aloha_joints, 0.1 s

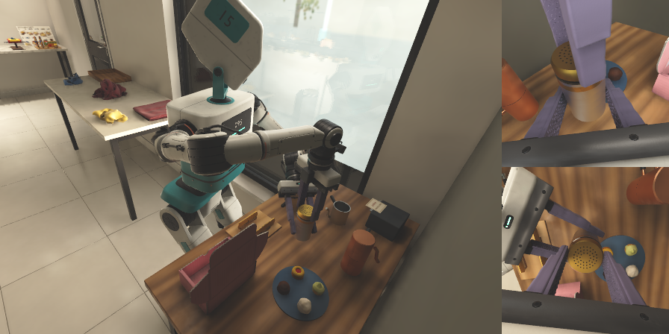R joints 115 28 -104 88 -68 89 -1, 487 -128 202, 0 0 -100, 84 -54 0, 57. L joints 50 18 -65 112 -148 56 -153, 492 -134 124, 51 -71 -49, -81 -58 0, 57. Torso joints 316. Base. Camera 588 -725 715, -39 75 -54, 87 49 6
[0.876, 0.322, -1.127, 1.947, -2.590, 0.971, -2.671, 0.45, 2.015, 0.489, -1.818, 1.535, -1.182, 1.556, -0.011, 0.44, 0.316, 0.000, 0.000, 0.000]

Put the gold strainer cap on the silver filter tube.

[0.876, 0.322, -1.126, 1.949, -2.591, 0.972, -2.670, 0.37, 2.047, 0.481, -1.873, 1.538, -1.151, 1.519, 0.259, 0.36, 0.315, 0.000, 0.000, 0.000]
